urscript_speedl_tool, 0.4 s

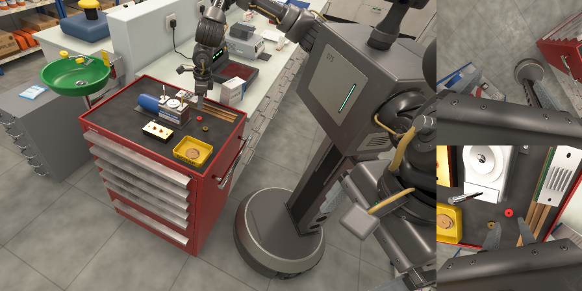R -14 599 813, 0 100 0, -1 0 100, 37. L 220 320 136, 0 100 0, -21 0 98, 110. Camera 1576, 7 72 69, 100 -10 0

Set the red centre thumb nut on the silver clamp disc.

speedl(in_tool([-0.002, 0.000, 0.080, 0.00, 0.00, 0.00]), a=5) # right
rq_move(170) # right
speedl(in_tool([0.000, 0.000, 0.000, 0.00, 0.00, 0.00]), a=5) # left
rq_move(0) # left
